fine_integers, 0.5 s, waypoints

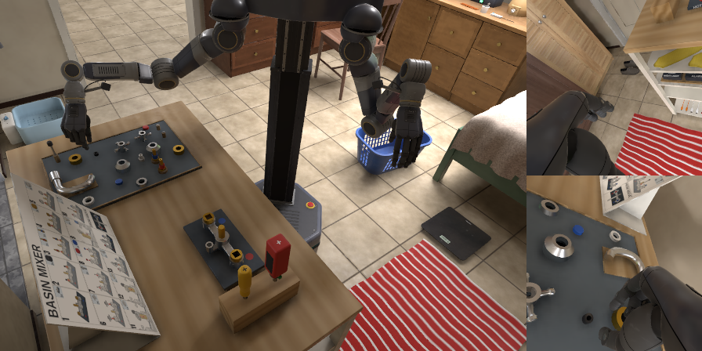R 354 -664 904, 0 -1 -100, 97 24 0, 14, tips 15 26 125, 15 67 125, 6 43 74, -10 40 66, -22 39 60. L 346 350 1017, 0 0 -100, -100 0 0, 96, tips 15 12 123, 21 -106 124, 4 -106 125, -13 -107 122, -28 -104 102. Base. Camera 1220 34 1693, -72 -7 -70, -13 99 4
35406,-66351,90367,19393,24642,-52,1377,1479,2645,12457,1543,6694,12545,622,4348,7438,-999,4014,6614,-2173,3875,5951,34641,34968,101671,-22203,22187,-36,9600,1503,1199,12308,2111,-10565,12424,401,-10619,12530,-1255,-10691,12154,-2815,-10436,10223,0,0,0

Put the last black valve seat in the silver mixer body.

35236,-64889,86137,19366,24759,6,1358,1496,2667,12454,1529,6722,12545,617,4342,7441,-1003,4035,6553,-2116,3950,5877,34635,34961,101677,-22203,22187,-35,9600,1501,1196,12309,2112,-10564,12424,401,-10618,12530,-1257,-10691,12154,-2816,-10435,10223,1,-2,0
